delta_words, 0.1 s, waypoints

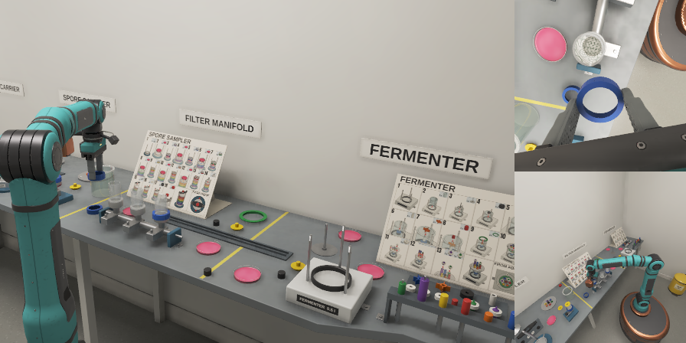R -563 543 1502, -1 100 0, -6 0 -100, 58. Base. Camera 745, 1 33 94, 100 -3 0

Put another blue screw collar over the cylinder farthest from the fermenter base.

R right 26 up 21 near 1 ccw 33 close 9 B500500500
